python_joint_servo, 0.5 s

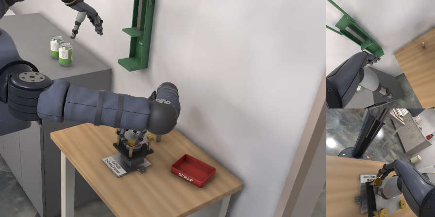R joints 84 41 -101 88 123 -82 -104, 455 -173 131, 0 0 -100, -80 60 0, 27, tips 16 26 124, 24 67 125, 6 68 125, -10 41 60, -21 39 54. L joints 100 51 -69 122 76 -98 67, 479 181 403, 0 0 -100, -100 0 0, 96, tips 15 12 123, 21 -106 124, 4 -106 125, -13 -107 122, -28 -104 102. Torso joints 789. Camera -302 -1082 958, 61 62 -50, 76 -64 12
right.servo_j([1.471, 0.722, -1.767, 1.528, 2.152, -1.426, -1.819])
right.gripper.move(0.027)
right.move_thumb(0.016, 0.026, 0.124)
right.move_index(0.024, 0.067, 0.125)
right.move_middle(0.006, 0.068, 0.125)
right.move_ring(-0.010, 0.041, 0.060)
right.move_little(-0.021, 0.039, 0.054)
left.servo_j([1.750, 0.899, -1.213, 2.134, 1.321, -1.707, 1.168])
left.gripper.move(0.096)
left.move_thumb(0.015, 0.012, 0.123)
left.move_index(0.021, -0.106, 0.124)
left.move_middle(0.004, -0.106, 0.125)
left.move_ring(-0.013, -0.107, 0.122)
left.move_little(-0.028, -0.104, 0.102)
torso.move(0.789)

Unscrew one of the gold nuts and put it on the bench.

right.servo_j([1.553, 1.009, -1.886, 1.875, 1.977, -0.784, -0.904])
right.gripper.move(0.028)
right.move_thumb(0.015, 0.025, 0.124)
right.move_index(0.024, 0.068, 0.125)
right.move_ring(-0.010, 0.041, 0.065)
right.move_little(-0.022, 0.039, 0.059)
left.servo_j([1.759, 0.895, -1.208, 2.125, 1.330, -1.714, 1.162])
torso.move(0.784)
